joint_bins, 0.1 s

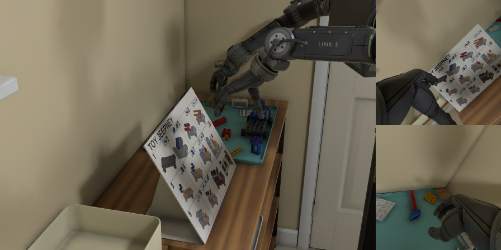R joints -1 73 -30 108 21 -72 125, 414 -481 894, 23 6 -97, 21 -98 -1, 25, tips 13 21 104, 20 58 105, 6 58 105, -8 33 55, -18 33 50. L joints 118 73 -121 121 78 -49 28, 483 258 1118, 0 0 -100, -91 42 0, 81, tips 13 10 103, 18 -89 104, 3 -90 105, -11 -90 102, -24 -88 86. Torso joints 831. Base. Camera 721 1302 1570, -10 -91 -41, -99 11 -1

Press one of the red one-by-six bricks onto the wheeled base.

138 118 129 117 127 121 128 77 128 128 128 128 128 128 128 128 128 128 128 128 128 128 128 128 128 128 128 128 128 128 255 128 128 128 128 128 128 128 128 128 128 128 128 128 128 128 128 128 128 128
